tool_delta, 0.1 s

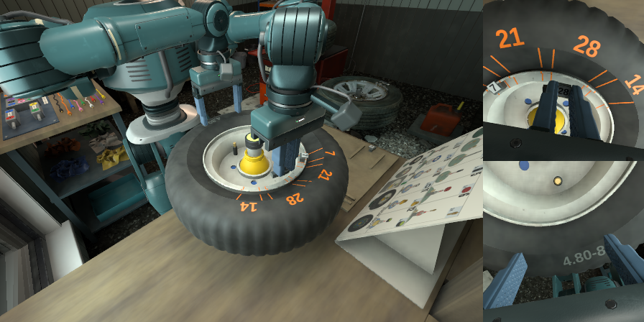R -68 286 517, -1 100 0, -83 0 -56, 90. L 62 279 301, 0 100 0, -85 0 -53, 14. Base. Camera 526, -4 66 75, 100 6 0

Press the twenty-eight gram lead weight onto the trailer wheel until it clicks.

R500500500 L502508510500500517495 B500500500
